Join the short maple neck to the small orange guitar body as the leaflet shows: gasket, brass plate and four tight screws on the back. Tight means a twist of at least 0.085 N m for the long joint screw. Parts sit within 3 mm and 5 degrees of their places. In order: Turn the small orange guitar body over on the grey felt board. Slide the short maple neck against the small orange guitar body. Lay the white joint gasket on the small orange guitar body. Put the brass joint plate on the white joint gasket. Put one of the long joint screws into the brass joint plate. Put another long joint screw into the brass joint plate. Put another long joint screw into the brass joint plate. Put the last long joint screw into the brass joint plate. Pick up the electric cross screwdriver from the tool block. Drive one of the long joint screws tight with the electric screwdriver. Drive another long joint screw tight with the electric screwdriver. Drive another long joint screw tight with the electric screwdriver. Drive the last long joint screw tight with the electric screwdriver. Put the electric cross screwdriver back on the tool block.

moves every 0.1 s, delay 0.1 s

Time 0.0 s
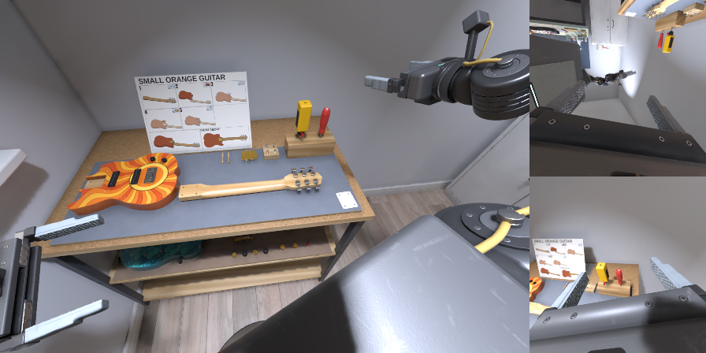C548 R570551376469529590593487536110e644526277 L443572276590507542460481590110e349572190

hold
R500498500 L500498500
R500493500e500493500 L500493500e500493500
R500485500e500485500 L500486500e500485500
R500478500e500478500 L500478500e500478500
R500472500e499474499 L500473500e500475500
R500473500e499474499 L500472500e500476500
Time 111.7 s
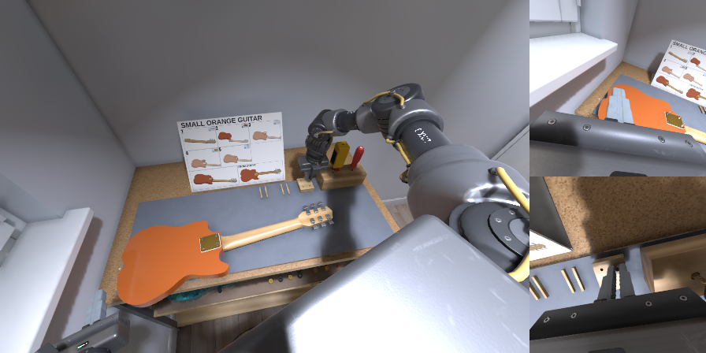C548 R545674400498600508598500518008e576565356 L406631278454526585588500547000e459634161

R500491500
R500485500
R498477498
R496470496
R488469489
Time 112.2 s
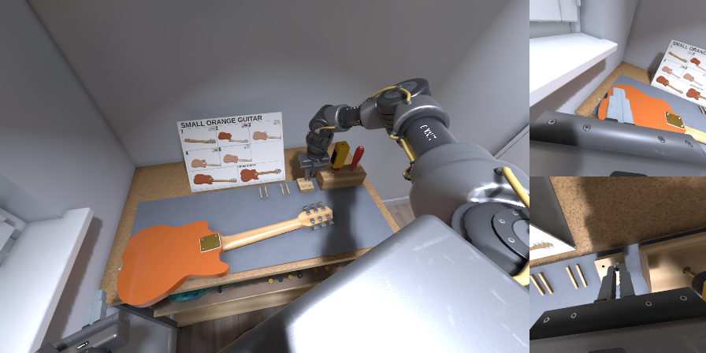C548 R545667400498600509598500518008e579560356 L406631278454526585588500547000e459634161

R477472480500499500500e502479501
R464478470
R453485461500498499500
R445492455
R442496452499498500500
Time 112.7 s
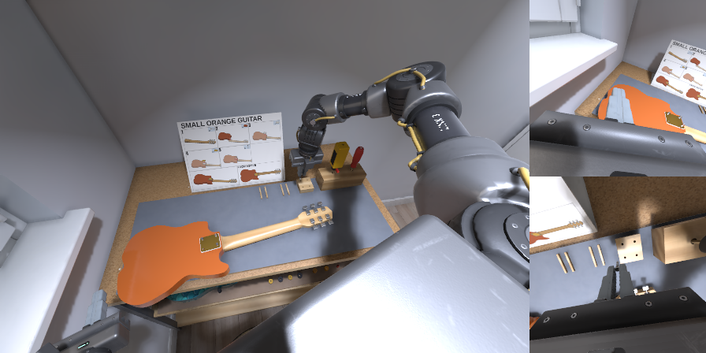C548 R532657389498600509598500520008e578554357 L406631278454526585588500547000e459634161

R443499452499497500500e459502508
R443500451 Le500502501
R442500451500497500500
R442499452500497500500
R442501451500497500500
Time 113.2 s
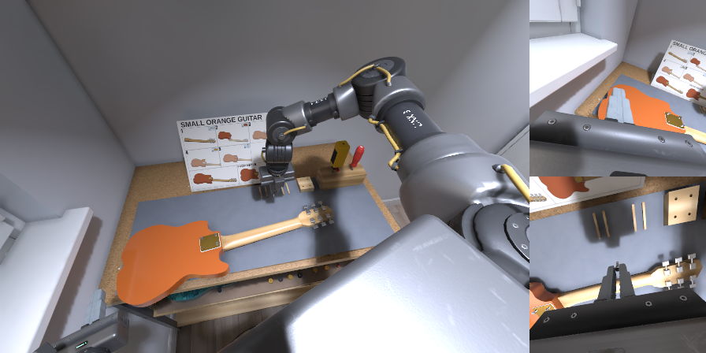C548 R504655365498600509597500523008e557554360 L406630278454526585588500547000e460634161

R441500451500497500500
R442500451499497500500
R443500452499497500500
R445500454e437504481
R447501455500498501500
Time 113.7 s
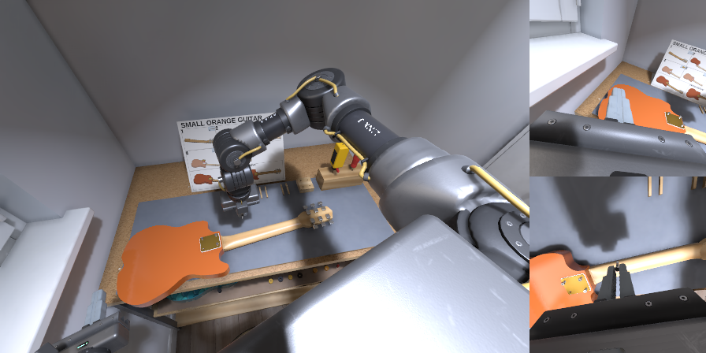C548 R474655339498600508596500529008e521558354 L406631278454526585588500547000e460634161

R453503461
R460504466
R468505473500499500500
R474505478
R481505483
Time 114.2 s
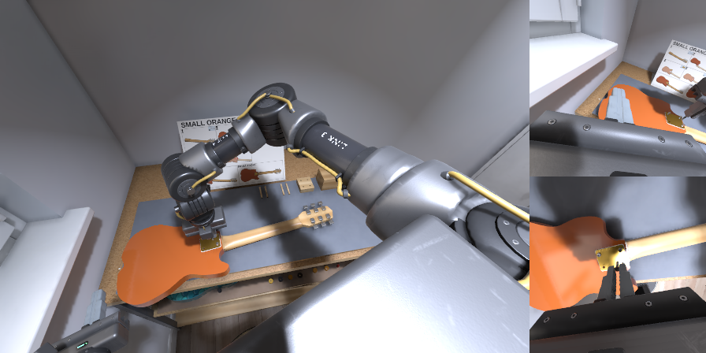C548 R455656323498600508595500530008e503561345 L406630278454526585588500547000e460634161

R487503489
R493502494
hold
R500500500
hold
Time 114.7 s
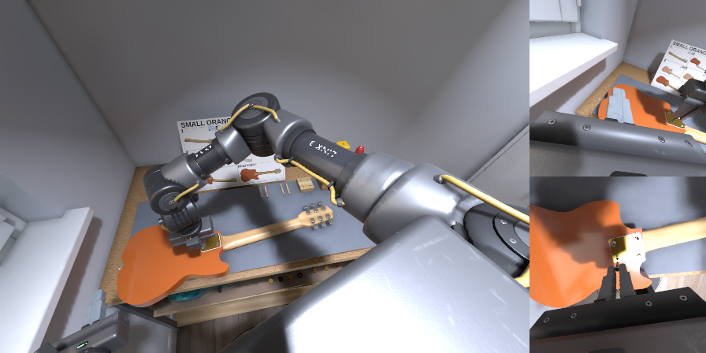C548 R449658318497600508595500531008e497563341 L406630278454526585588500547000e460634161

hold
R500500500
R500501500
R500503501
R500504501
R500505501
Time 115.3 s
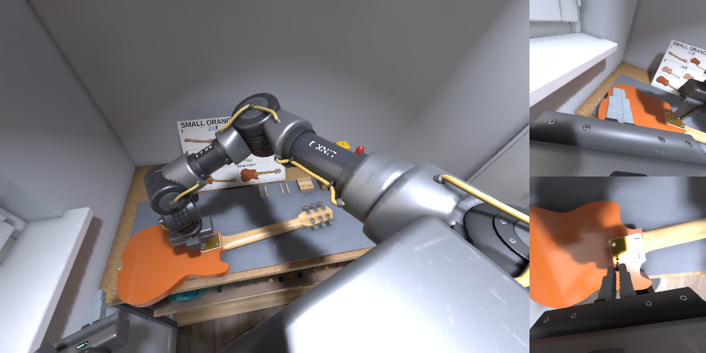C548 R449659318497600508595500531008e497563341 L406630278454526585588500547000e460634161

R500505501
R500506501
R500506500
R500506500
R500506500
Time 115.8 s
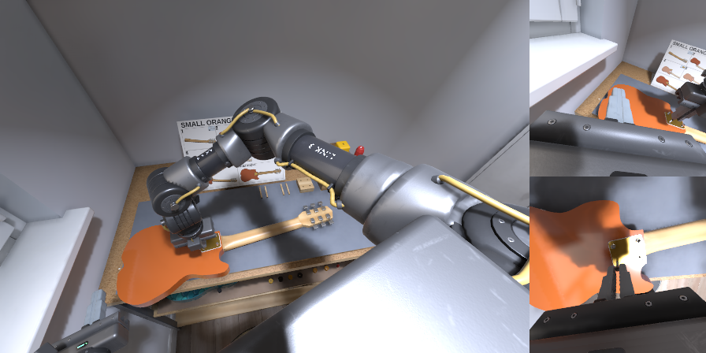C548 R448662318497600508595500531008e497565340 L406630278454526585588500547000e460634161

R500505500
R500505500
R500505500
R500506500
R500506500
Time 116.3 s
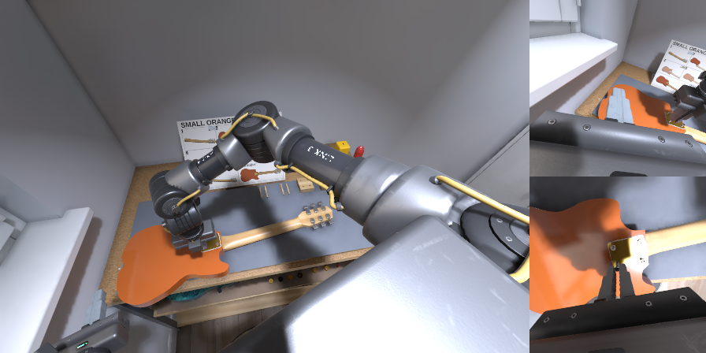C548 R448664318497600508595500531008e497567340 L406630278454526585588500547000e460634161

R500506500
R500505500
R500505499
R500504500
R500502500
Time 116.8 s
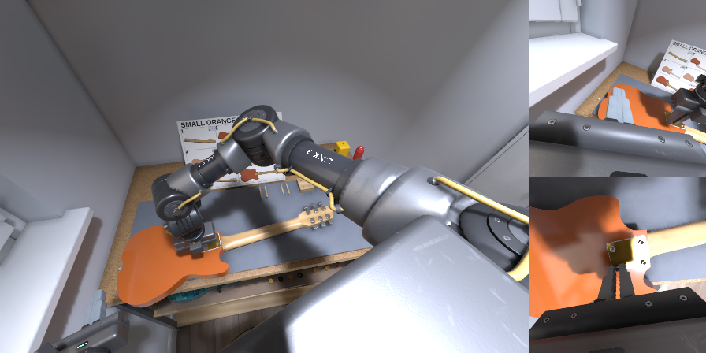C548 R448667318497600508595500531008e497569339 L406630278454526585588500547000e460634161

hold
R500500500
hold
hold
hold
